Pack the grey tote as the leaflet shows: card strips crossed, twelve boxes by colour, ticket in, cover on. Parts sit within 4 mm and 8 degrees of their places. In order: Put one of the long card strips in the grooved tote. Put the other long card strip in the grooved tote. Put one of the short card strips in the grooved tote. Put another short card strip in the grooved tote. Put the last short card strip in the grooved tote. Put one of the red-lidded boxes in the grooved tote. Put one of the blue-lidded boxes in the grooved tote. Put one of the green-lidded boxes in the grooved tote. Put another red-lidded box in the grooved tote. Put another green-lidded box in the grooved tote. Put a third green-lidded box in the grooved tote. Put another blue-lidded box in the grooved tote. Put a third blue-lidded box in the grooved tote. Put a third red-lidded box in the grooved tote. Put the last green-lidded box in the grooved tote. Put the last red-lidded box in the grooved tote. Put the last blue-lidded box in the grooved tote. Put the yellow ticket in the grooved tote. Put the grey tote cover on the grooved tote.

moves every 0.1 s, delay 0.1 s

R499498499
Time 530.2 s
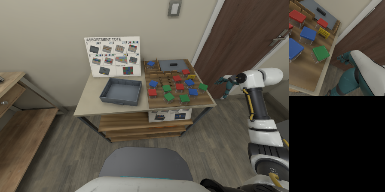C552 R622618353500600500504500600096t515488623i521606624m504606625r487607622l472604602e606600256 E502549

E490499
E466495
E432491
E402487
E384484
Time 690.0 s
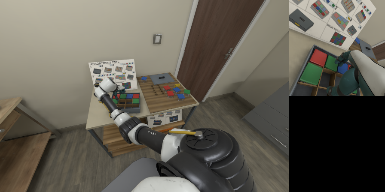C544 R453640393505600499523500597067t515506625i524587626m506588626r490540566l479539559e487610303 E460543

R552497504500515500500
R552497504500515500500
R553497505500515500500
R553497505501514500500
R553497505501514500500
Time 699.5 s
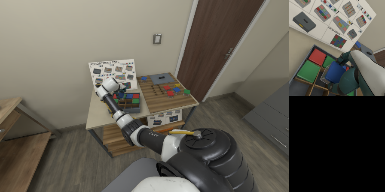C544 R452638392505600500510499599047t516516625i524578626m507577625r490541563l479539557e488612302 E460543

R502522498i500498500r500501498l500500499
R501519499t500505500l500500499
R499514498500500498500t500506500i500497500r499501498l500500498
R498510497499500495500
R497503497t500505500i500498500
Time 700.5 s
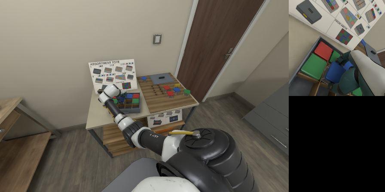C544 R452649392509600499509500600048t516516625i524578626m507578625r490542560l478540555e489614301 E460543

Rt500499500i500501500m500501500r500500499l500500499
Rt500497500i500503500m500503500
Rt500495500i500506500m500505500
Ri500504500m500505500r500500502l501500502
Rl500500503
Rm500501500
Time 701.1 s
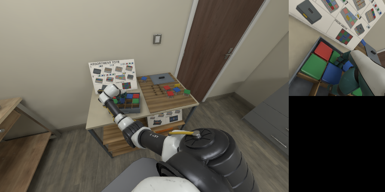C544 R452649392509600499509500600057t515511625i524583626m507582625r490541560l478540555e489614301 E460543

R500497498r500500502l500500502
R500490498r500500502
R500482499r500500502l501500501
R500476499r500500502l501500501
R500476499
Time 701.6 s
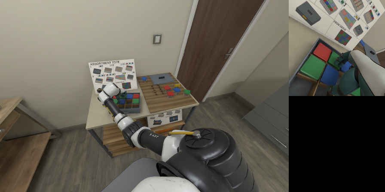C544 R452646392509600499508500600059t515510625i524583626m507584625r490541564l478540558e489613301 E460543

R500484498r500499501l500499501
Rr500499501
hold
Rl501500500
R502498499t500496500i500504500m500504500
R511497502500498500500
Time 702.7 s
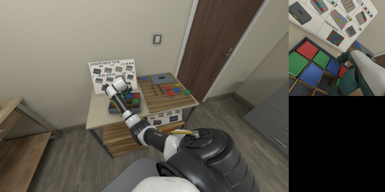C544 R466640396507600500501500600066t515506625i524587626m507587625r490540566l479539559e500617305 E460543

R551497513499492501500
R550496513500492501500
R549496514500492501500
R550496514500492501500
R550496514500492502500
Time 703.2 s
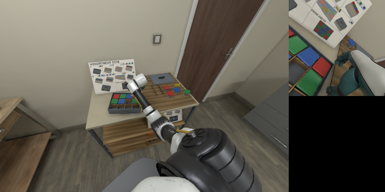C544 R493639404506600500486501599066t515506625i524587626m507587625r490540566l479539559e526619312 E460543

R551497514500492502500
R550496514500492501500
R550496513500493501500
R550496513500493502500
R550497514500492502500
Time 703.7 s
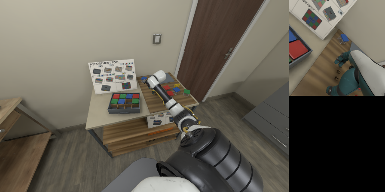C544 R519638412504600500471501596066t515506625i524587626m507587625r490540566l479539559e556610317 E460543

R550497514500492501500
R549496514500492501500
R546496513500493501500
R543496512500493501500
R535497509500494501500
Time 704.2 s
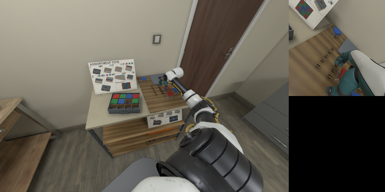C544 R545637420501600500458501591066t515506625i524587626m507587625r490540566l479539559e572595320 E460543

R526497506500496501500
R513498502500498500500
hold
hold
R499498498
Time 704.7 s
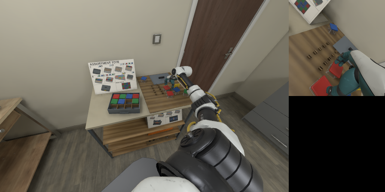C544 R557637423500600500452500588066t515506625i524587626m507587625r490540566l479539559e572590322 E460543

hold
B498496500
B495488500
B492480501
B489474501
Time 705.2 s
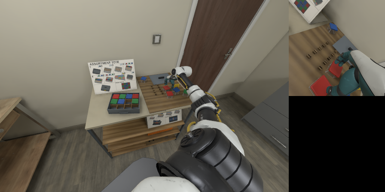C544 R557637424501600500452500588066t515506625i524587626m507587625r490540566l479539559e574590323 E460543

B487470501
B487468501
B487469501
B489474500
B491480500
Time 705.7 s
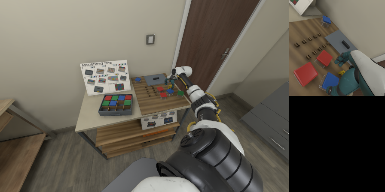C544 R556637423500600500452500588066t515506625i524587626m507587625r490540566l479539559e571590322 E460543

B495488500
hold
hold
hold
hold
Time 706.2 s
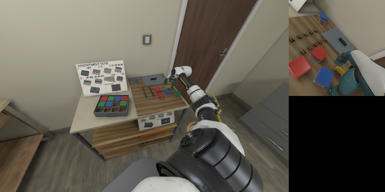C544 R556637423500600500452500588066t515506625i524587626m507587625r490540566l479539559e572590322 E460543

hold
hold
hold
hold
R497509497
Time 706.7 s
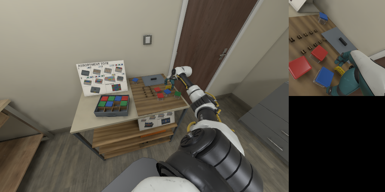C544 R556637423500600500452500588066t515506625i524587626m507587625r490540566l479539559e572590322 E460543

R497522497
R498531498
R499530499
R498525498
R499518498
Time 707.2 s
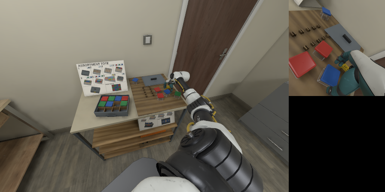C544 R556649423500600499452500588066t515506625i524587626m507587625r490540566l479539559e567595323 E460543

R500508498
hold
hold
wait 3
R499497497
hold
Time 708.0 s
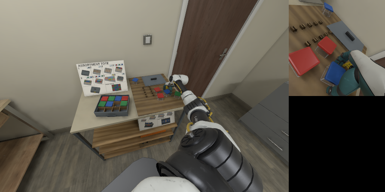C544 R556654423500600500452500588066t515506625i524587626m507587625r490540566l479539559e565597323 E460543

hold
hold
Rt500510500i500490500m500490500
hold
Rt500503500i500500499m500498500
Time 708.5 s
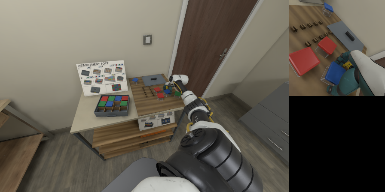C544 R556654423500600500452500588056t515511625i524582626m507582626r490540566l479539559e565597323 E460543

Rt501516497i499494499m499492498r500500498l500500498
Rt502529493i499487498m499485496r500500497
Rt503536489i498481497m499481495r500500497l501500497
R499491498t501526493i499485498m500485496r500500497
R499480498t500520496i499487498m500486497r500500497l501501498
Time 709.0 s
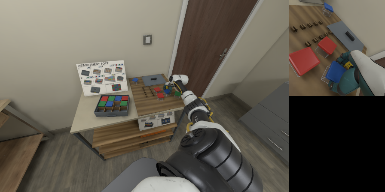C544 R556654423500600500452500588044t516520624i523579625m506578625r490540563l479539557e565597323 E460543

R499468497500499500500t499513498i500490499m500489498r500500497l500500498
R497460496t500510499i500493499m500492499r500500497l500500498
R485463493500496500500t500507499i500495500m500494499l500500498
R468476487501492500500t500506499i499497500m500495499r500501497l500501498
R455488483501489500500t500505500i499498500m500496500r500501499
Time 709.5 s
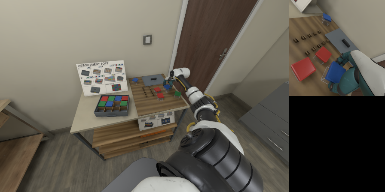C544 R551638422500600500448500585046t515517624i524578625m507577625r490540559l479540553e572592322 E460543

R451495481500488500500t500504500i500499500m500497500r500502500l500501500
R449498481500488500500t500503500r500501502l500500502
R449499481501488500500t500503500r500500503
R449499481501487500500t500502500i500499500m500498500r500499503l501499503
R448498481500487500500r500499503
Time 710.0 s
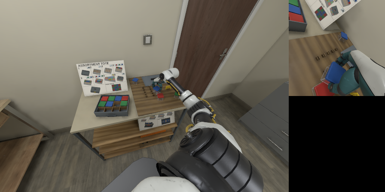C544 R526637412501600502431499572048t515515625i524578626m507577626r490541560l478540554e569598320 E460543

R449498481500487500500l500499502
R449498481501488500500m500498499r500500502l500500502
R449498481501488500500t500502500
R449498481500487500500
R450498481500487500500t501503500
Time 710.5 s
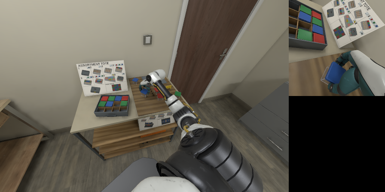C544 R499637403501600503416499554048t515515625i524578626m507577626r490541563l479540558e553608319 E460543

R449498481501488500500t501506499m500497499
R450498481501488500500t501509499i500498499m500496499r500500498l500500498
R449498481501488499500t500507499r500500497
R450498481501488499500t500505500l500500498
R449498481501487500500m500497499l500501498
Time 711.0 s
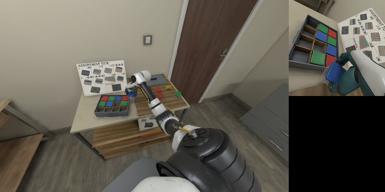C544 R472637394501600504406499534047t516516624i524578625m507577625r490541561l478540556e529614318 E460543

R450498481501487500500
R450498481501488500500t500505499
R456498483501490500500t500504499l501500500
R465498486500491500500
R479498491500494500500t500507499
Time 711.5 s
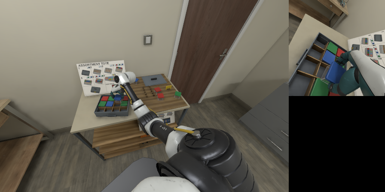C544 R447637385500600506401499513047t516515624i524578625m507577625r490541561l479541554e507612315 E460543

R492498496t500509499i499497500m499496499r499501499
Rm499495499r499501498l500500498
R500498499r500501497
Rt501507499l500501498
R499502500t500506500m500496500
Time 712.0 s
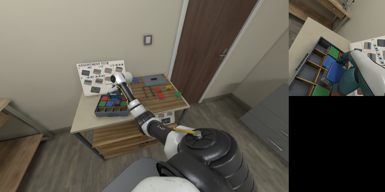C544 R443637384500600505400499509046t516516624i523578625m506577625r490542558l479541553e502611314 E460543

R500509502498500500500
R501515502497499500500
R501517501t500505499i500498500r500500501l500499501
R500516499t500504499i500499500m500497499l500499502
R500514497501500500500t500503500m500498499r500499502
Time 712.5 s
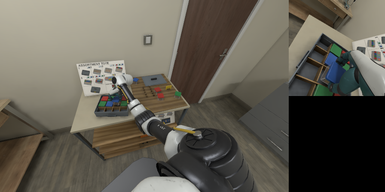C544 R444644385500600502400499509047t516516624i523578625m506577626r490542558l478541553e502610315 E460543

R500510497503500500500r500499502l501499502
R501507497505500499500t500507500i500498500m500497500
R501504497505500499500t500508499m500496499
Ri500497500r499501499l500501499
Rt499505499i500497500
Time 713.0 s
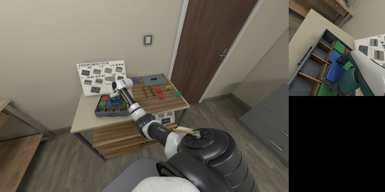C544 R444649385501600508400500509047t516517624i523578625m506577625r490541560l479540555e503613312 E460543

Rt499504500i500498500
Rt500503500m500497500
Rr500500501l500499501
hold
R500499499
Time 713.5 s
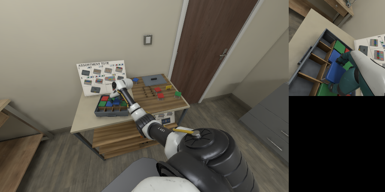C544 R444649385501600508400500509047t515516625i524578625m506577626r490542560l478540554e503614312 E460543

Rr500499501l501500501
Rt500503500i500499500
hold
Rr500500501
Rt500502500m500498500
Rt500501500i500499500m500499500
Rt500499500i500501500m500501500r500500499
Rt500497500i500504500m500503500
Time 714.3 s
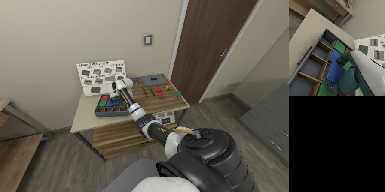C544 R444650385501600508400500509048t515515625i524578625m506578626r490541562l479540556e503613312 E460543

Rt500495500i500506500m500505500
Ri500504500
hold
hold
R500497499
R500489499
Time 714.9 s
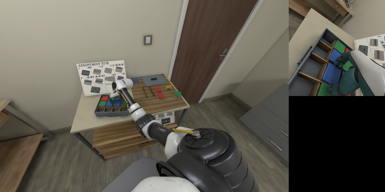C544 R444650385501600508400500509058t515510625i524583625m506583626r490541561l479540556e503613312 E460543

R500481499
R500476499m500501500r500500502l500500502
R500477499
R500484498r500500502
R500493498r500500502l500500502
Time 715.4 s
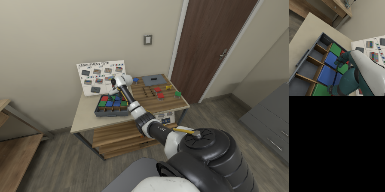C544 R444641385500600508400500509059t515510625i524583625m506583626r490541563l478540557e503612313 E460543

Rr500500502
Rr500500502
R501498500500501500500t500496500i500504500m500504500l501499501
R510498504500504500500r500499501
R522497510499507500500
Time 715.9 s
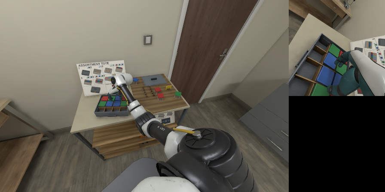C544 R444640385501600508400500510063t515508625i524586626m506586626r490541566l479539559e503612313 E460543

R534497516499512500500
R542497521499515501500
R546497522499516501500
R547496523499516501500
R547497523499516500500
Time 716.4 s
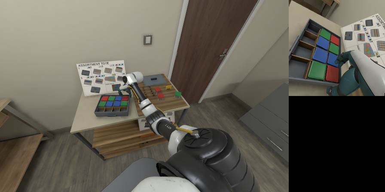C544 R464639395501600506406499533067t515506625i524587625m506587626r490540566l479539560e516613317 E460543

R547497523500516500500
R546497522499516500500
R547496523499516501500
R547496523499516501500
R547497523500517500500
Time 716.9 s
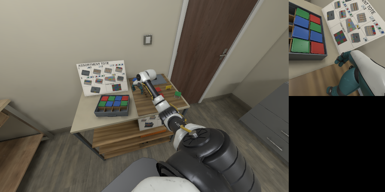C544 R489639408501600503419499559067t515506625i524587625m506587626r490540566l479539560e534611321 E460543

R547496523500517500500
R546496523499516501500
R547496523499516501500
R546497522500516500500
R546496522500516500500
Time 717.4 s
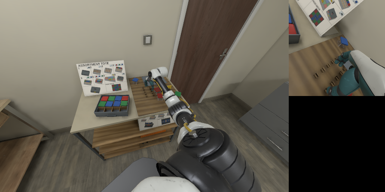C544 R514638421501600501441500581067t515506625i524587625m506587626r490540566l479539560e546604325 E460543

R545496522500516500500
R537496518500513500500
R525497511500509500500
R513497505500505500500
hold
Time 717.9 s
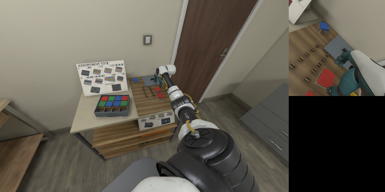C544 R533637431500600500461500592067t515506625i524587625m506587626r490540566l479539560e549597329 E460543

hold
hold
R500498498
hold
R500502498
R500510498
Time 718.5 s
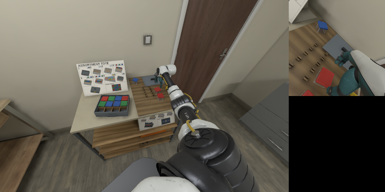C544 R533637431500600500461500592067t515506625i524587625m506587626r490540566l479539560e548596330 E460543

R500518498501499500500
R500522498
R499522498
R499521498
R500518498
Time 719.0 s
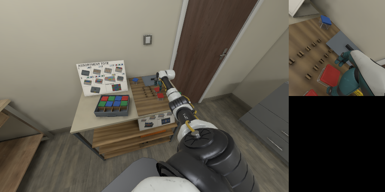C544 R533648431500600500460500592067t515506625i524587625m506587626r490540566l479539560e546598329 E460543

R500514498
R499508498
R500502497
hold
hold
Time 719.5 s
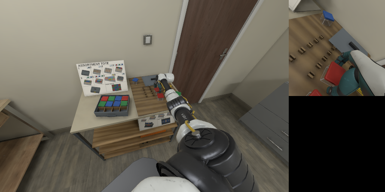C544 R533654431500600500460500592067t515506625i524587625m506587626r490540566l479539560e543598329 E460543

R500498498
hold
hold
Rt500510500i500490500m500495500
hold
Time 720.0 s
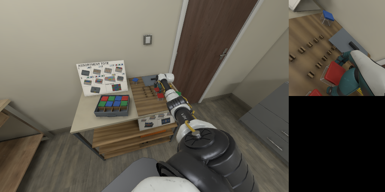C544 R534655431500600500460500592066t515506625i524587626m506587626r490540566l479539560e543598329 E460543

Ri500496500m500495500
Ri500498500m500494500
Rt501504499i500496499m500496499
Rt502519496i499488498m500491497r500501498l500501498
Rt503532492i498483497m500486496r500500497l501500497
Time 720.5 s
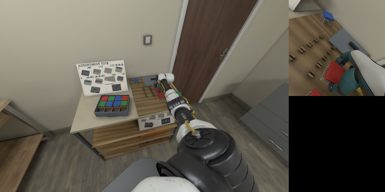C544 R533655431500600500460500592048t515516624i524578625m506578625r490540566l479539560e543598329 E460543

Rt502526494i499486498m500490497r500500497l501500497
R500490498t501520496m500490498r500500497l501500497
R500478498t501514498i499489499m500493499r500500497
R498467497t501510499i499492500m500495500r500500497l500500498
R496459495500499500500t501507499i499493499m499497499r500500497l500500498
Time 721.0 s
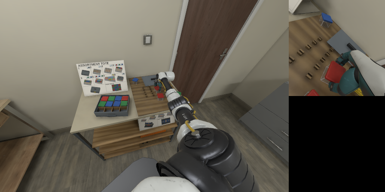C544 R534649431500600500460500592045t515518624i524577625m507578625r490540561l479539555e545598329 E460543

R485462490500496500500t500505499i500495499m500498499l500500498
R469476482500492500500t500504500m500499500r500501498l500501499
R456489476500489500500t501503500i500497500r500502500
R452495473500488500500r500501501l500501501
R450498473500487500500t501503500i499498500m499500500r500500502l500500502
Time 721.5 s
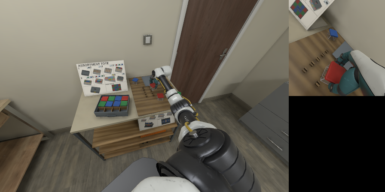C544 R519637424500600501449499586047t515515624i524577625m507578625r490541559l479540553e548601326 E460543

R451499473500487500500r500500502l500500502
R451498473500488500500r500500502
R451498473500488500500t500504500m501500500l501500501
R450498473501487500500t500505500i500497500m501499500
R451498473501487500500
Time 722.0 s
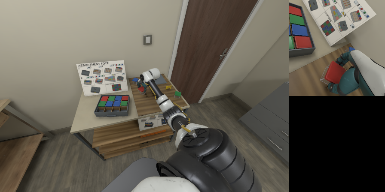C544 R493637410501600502431499572047t515515625i523577625m506578625r490541561l479540555e539610322 E460543

R451498473500488500500r499500499
R451498473500488500500t501503499
R451498473500487500500r499500500
R451498473500487500500t501502500r500500501
R451498473501488499500l500500501
